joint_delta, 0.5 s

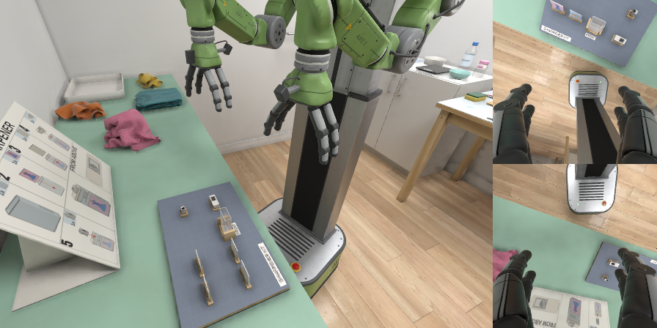R joints -7 -57 92 81 109 161 26, 349 -159 245, 0 0 -100, 0 100 0, 126, tips 18 -74 147, 18 74 147, -18 74 147, -18 -74 147. L joints -7 -59 95 80 113 156 -150, 348 168 244, 0 0 -100, 0 -100 0, 126, tips 18 74 147, 18 -74 147, -18 -74 147, -18 74 147. Torso joints 789. Base. Camera 747 421 512, -56 -58 -59, -73 69 1

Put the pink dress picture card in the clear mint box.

R500500500501500500500500 L500499500501500500500500 B501499500
